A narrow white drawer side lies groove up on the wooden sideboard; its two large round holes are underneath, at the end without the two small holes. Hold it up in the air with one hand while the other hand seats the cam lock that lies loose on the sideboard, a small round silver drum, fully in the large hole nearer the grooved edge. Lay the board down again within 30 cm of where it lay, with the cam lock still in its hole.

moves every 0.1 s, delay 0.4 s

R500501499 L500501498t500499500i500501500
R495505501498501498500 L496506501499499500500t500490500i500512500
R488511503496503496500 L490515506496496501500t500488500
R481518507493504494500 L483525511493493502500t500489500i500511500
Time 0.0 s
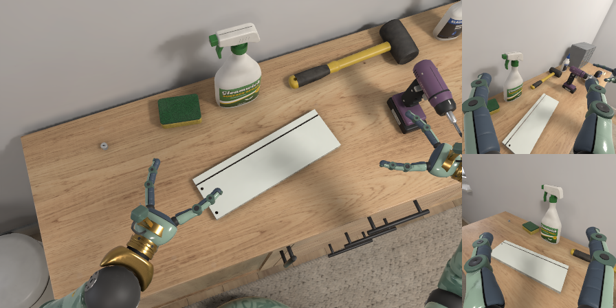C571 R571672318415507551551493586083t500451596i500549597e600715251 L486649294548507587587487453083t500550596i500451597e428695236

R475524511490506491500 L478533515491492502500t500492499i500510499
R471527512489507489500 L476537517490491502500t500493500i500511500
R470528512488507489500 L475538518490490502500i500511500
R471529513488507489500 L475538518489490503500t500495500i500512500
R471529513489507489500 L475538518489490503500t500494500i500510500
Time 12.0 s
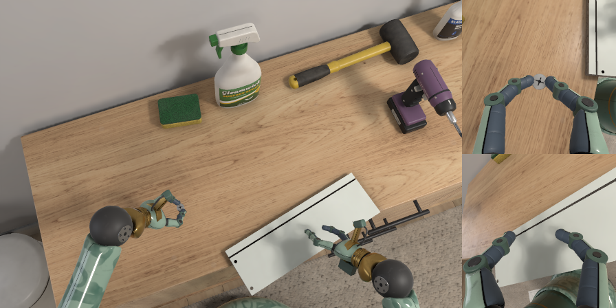C571 R547724288440553560577559525036t500473596i500521596e585705199 L477713299554577536555500417009t500511596i500491597e436694224

R509508488499508517500 Lt500491496i500511496
R508511489499507517500
R506514491499507517500
R504516492499508517500
R502517493499508516500 Lt500492497i500513495
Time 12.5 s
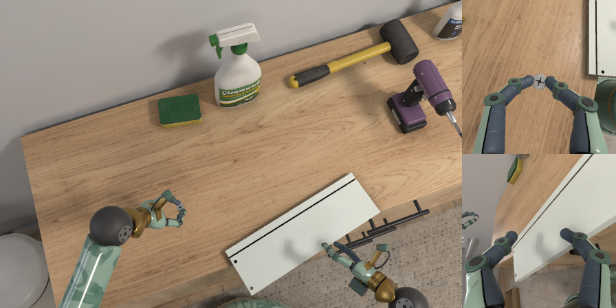C571 R553726281436535568558580513040t500474596i500525597e582700189 L477713299553577536555500417009t500511596i500491597e436694224

R502518494499507516500
R502519495499507517500
R501518496499508517500
R500517498499508516500
R500515500499506514500
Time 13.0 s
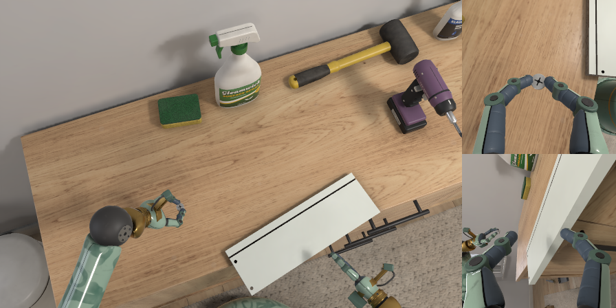C571 R555733277438517577531595505040t500474596i500525597e571702187 L477713299554577536555500417009t500510596i500490597e436694224

R500511502499504510500
R500507501499503506500
hold
hold
hold
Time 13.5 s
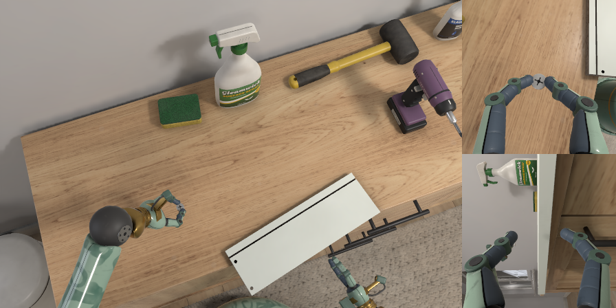C571 R555741276446501584503600501040t500474596i500525597e563706191 L477713299554577536555500417009t500510596i500490597e436694224

hold
R501502500
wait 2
R498502503t500504500i500496500
R495502508t500510498i500485497
R493502512t500503500i500497500
R491502515t500514496i500480493
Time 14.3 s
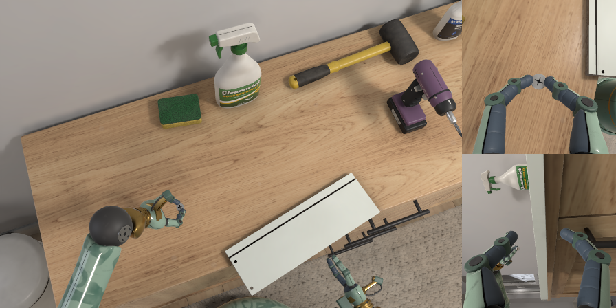C571 R555742277448500585500600500040t500474596i500525597e562707192 L477713299554577536555500417009t500510596i500490597e436694224

R490503516t500497501i500505501
R491502516
R493502512i500511503
R496502507i500506501e505501502
R499502503i500502500
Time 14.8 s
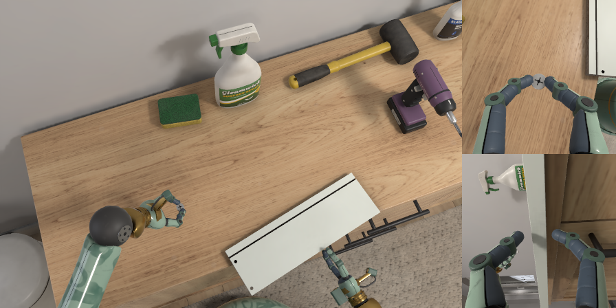C571 R552742283448500585500600500017t500484595i500512595e561709196 L477713299554577536555500417009t500510596i500490597e436694224

hold
hold
Rt500505500i500495500
hold
Rt500505500
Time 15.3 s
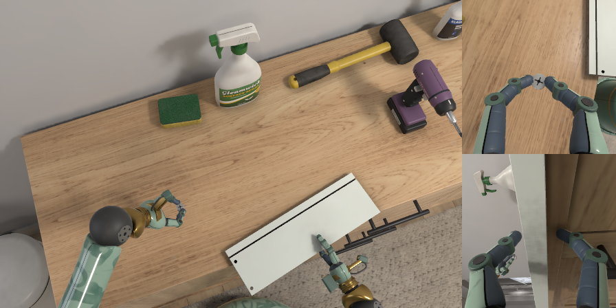C571 R549742287448500585500600500032t500478596i500521597e562710198 L477713299554577536555500417009t500510596i500490597e436694224

Rt500505500i500495500 Li500514494
Rt500505500i500495500
Rt500505500i500495500
Rt500505500i500495500
Rt500500499i500495500
Rt500500499i500495500
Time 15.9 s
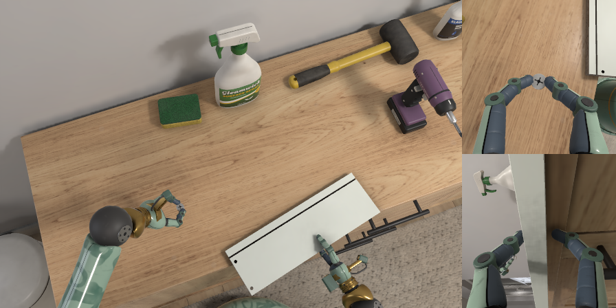C571 R549742287448500585500600500020t500485597i500516597e562710198 L477713299554577536555500417009t500510596i500490597e436694224

Ri500495500
R500501500t500510497i500490495
Rt500524488i500472480
Rt500532476i500463460
Rt500532473i500462455
R501502499
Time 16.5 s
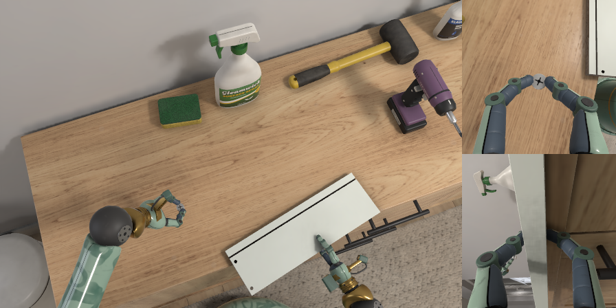C571 R549742287448500585500600500012t500487596i500509597e562710198 L477713299554577536555500417009t500510596i500490597e436694224

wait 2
R501498499t500531474
R501492500
R500481502501500499500t500530476i500461455
R498472505503500497500
R496463510504500494500
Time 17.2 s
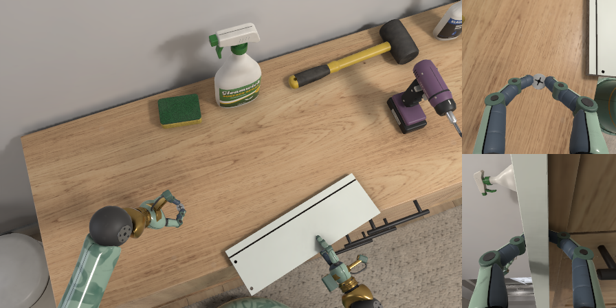C571 R549742287448500585500600500008t500491595i500510596e562710198 L477713299554577536555500417009t500510596i500490597e436694224

R495458514505500492500
R495457517506500491500
R494459520507499491500
R493460521507500490500
R492459520507500490500e535500527
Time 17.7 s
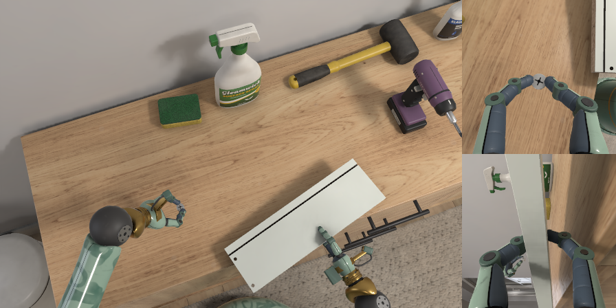C571 R547725292448501585509599505008t500490595i500510596e567708195 L477713299554577536555500417009t500510596i500490597e436694224

R493458519508499490500e499510525
R494460520507500489500e473517526
R495462521506501489500e468518532
R495464520507501488500
R497477512512501481500
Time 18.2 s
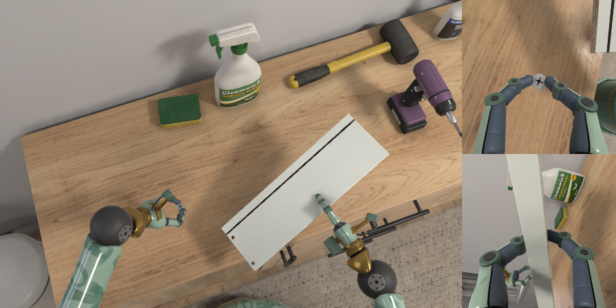C571 R543701303447499585528594518008t500490595i500509596e581709206 L477713299553577536555500417009t500510596i500490597e436694224

R500492503517500473500 Lt500493497i500514493
R501500499521500467500
R501502499524500463500
R501502499524500461500 L500501499
R500501499524500462500
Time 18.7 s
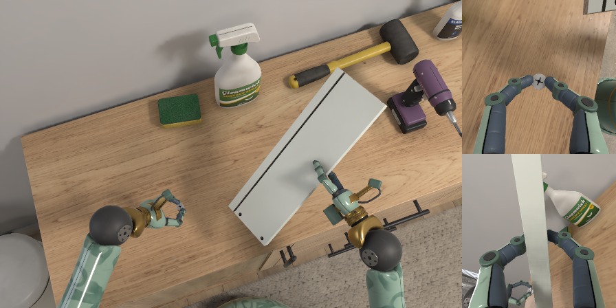C571 R540686312448501585557574535008t500490595i500509596e576714218 L477713299554577536555500417009t500510596i500490597e436694224

R500501499524499462500
R501501499524500461500
R501500499524500461500i500462454
R500500499524500462500
R500501499524500462500
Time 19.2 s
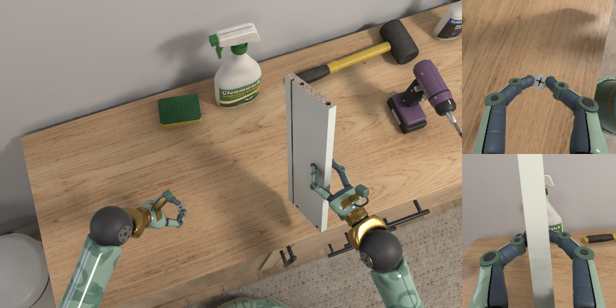C571 R540686312448500585585499552008t500490595i500509596e590709221 L477713299553577536555500417009t500511596i500491597e436694224

R500501499524500462500
R500500499522500464500
R500502499519500469500
R500515499516500478500
R500528499513501486500 L500499499
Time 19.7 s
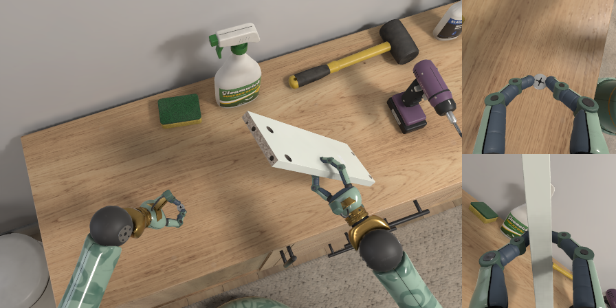C571 R540686311448500585554423533008t500490595i500509596e599704225 L477713299553577536555500417009t500511596i500491597e436694224

R499534499511501490500 L503492500
R499535499510501491500 L507482501i500512494
R499535499510501491500 L511471502
R499533499510500491500 L514465502
R500525499508500493500 L519464502
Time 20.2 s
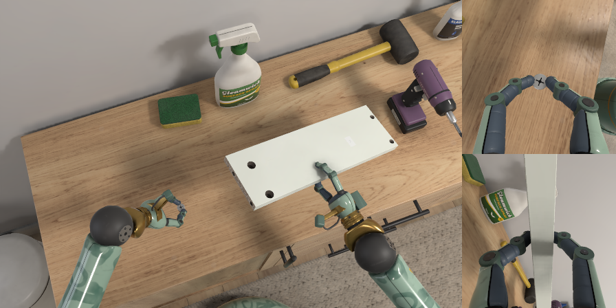C571 R540696312449496586519402507008t500490595i500509596e597705222 L478712299553577536555500417009t500511596i500491597e436693225

R500516499506500496500 L524469501
R500508499503500498500 L532483501
L537497501
L530503500
Rt500529477i500462453 L519504499
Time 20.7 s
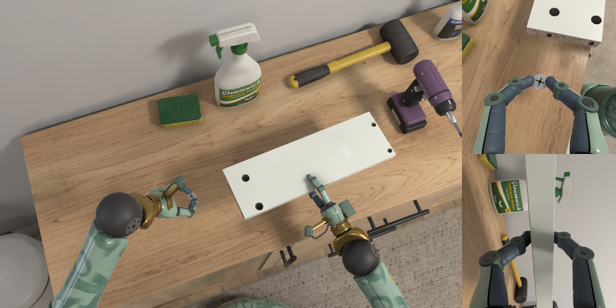C571 R540711311448490585506400492008t500490595i500509596e588709217 L487694300553577536555500417009t500511596i500491596e437689234

L509503499
hold
hold
hold
hold
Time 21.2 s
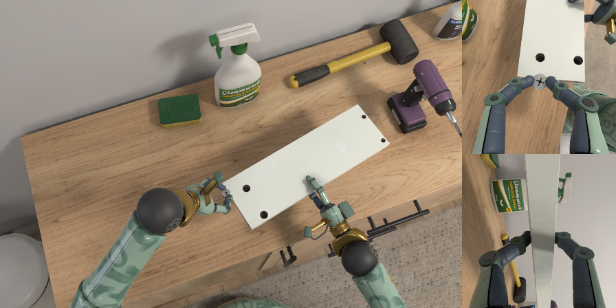C571 R540711311448490585505400492008t500490595i500509596e588709217 L500694301553577536555500417009t500511596i500491596e444690239

L504503503499500498500
L508506508499500495500
L512510513499500493500
L514512516498500491500
L515514516498500490500
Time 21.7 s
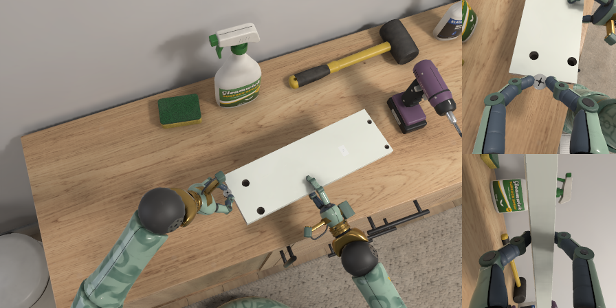C571 R540711311448490585505400492008t500490595i500509596e588709217 L500694302554576535555499417009t500511596i500491596e445690239

L514514515499500490500
L508513509500500492500
L502511502500500495500
Rt500529478i500463452 L499506499
L499502499
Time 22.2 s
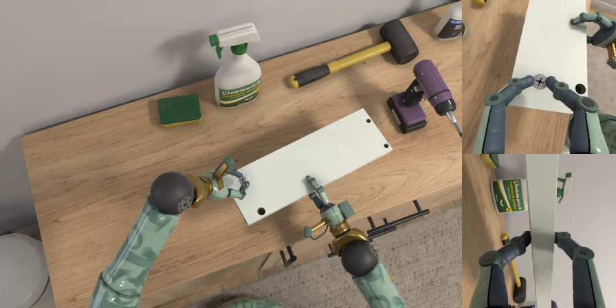C571 R540711311448491585505400492008t500490595i500509596e588709217 L508700310566567533554487417009t500511596i500491596e453693242

hold
hold
L499503496
L499505494
L499504495
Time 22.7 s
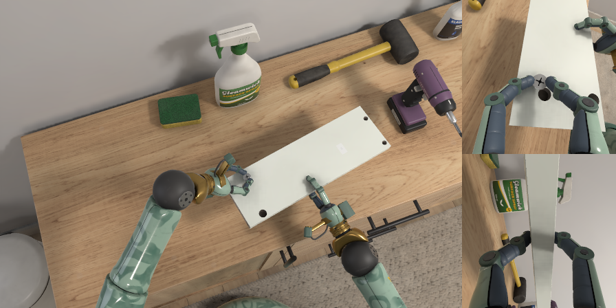C571 R540711311448491585505400492008t500490595i500509596e588709217 L509703311569564533553485417009t500511596i500491596e454695242

hold
L500501499
L500501499t500491497i500511495
L500501499501499500500
L499503498
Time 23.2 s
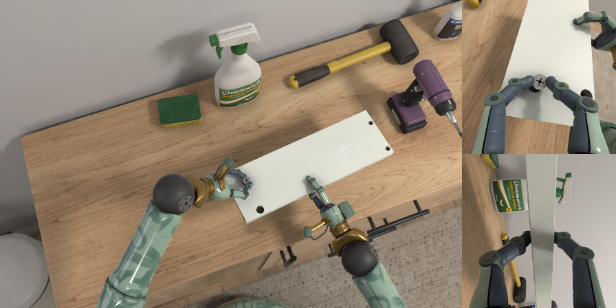C571 R540711311448491585505400492008t500490595i500509596e588709217 L509704310569564533553485417009t500511596i500491596e453696240

L499505497
L499504498
hold
L499502499
hold
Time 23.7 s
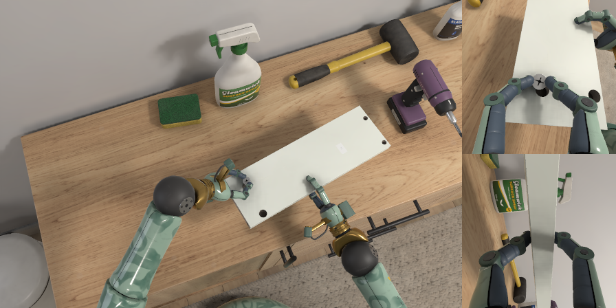C571 R540711311448490585505400492008t500490595i500509596e588709217 L509705309569564534554486417009t500511596i500491596e453696239

L499502499
hold
L499501499
L498501499
hold
